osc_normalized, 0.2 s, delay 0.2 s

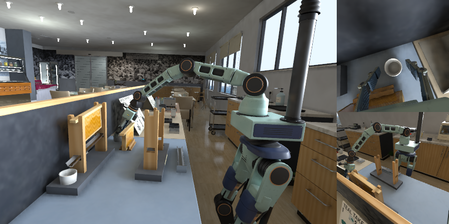R 770 -252 57, 49 -2 -87, -4 -100 0, 86. Base. Camera 427 911 408, 2 -99 -17, -100 -3 4

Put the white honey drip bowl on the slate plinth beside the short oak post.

[0.004, 0.004, -0.017, 0.000, 0.000, 0.000, -0.25, 0.000, 0.000, 0.000]
